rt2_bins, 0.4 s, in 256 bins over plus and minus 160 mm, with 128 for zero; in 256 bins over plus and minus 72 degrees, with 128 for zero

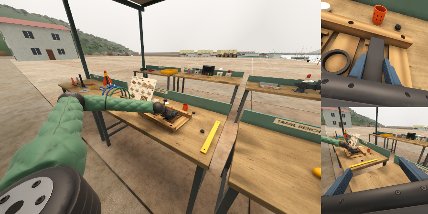R 581 -456 354, 57 82 -7, 80 -53 26, 110. L 845 465 62, 81 -10 -57, -10 -99 3, 40. Base. Head 37 26. Camera 133 55 540, 71 54 -45, 60 -80 0

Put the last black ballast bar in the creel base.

0 128 128 128 128 128 128 0 129 130 120 122 130 128 255 128 128 128 128 128
